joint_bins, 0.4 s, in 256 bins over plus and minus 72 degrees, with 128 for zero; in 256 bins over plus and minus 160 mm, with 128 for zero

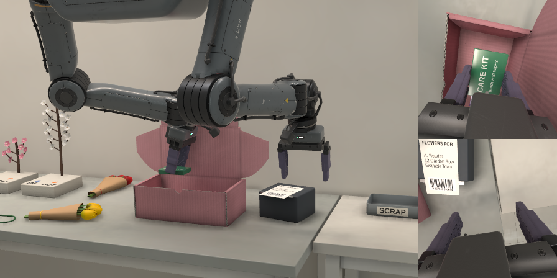R joints -27 -9 15 120 -14 -80 -4, 305 -289 154, 20 0 -98, 1 -100 0, 94. L joints 18 13 -68 88 63 -107 90, 363 101 137, 0 27 -96, 100 1 0, 54. Torso joints 700. Base. Camera -1055 -613 486, 91 39 -17, 39 -92 -3

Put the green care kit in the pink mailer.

128 128 128 128 128 128 128 255 124 125 132 123 128 134 125 140 128 128 128 128
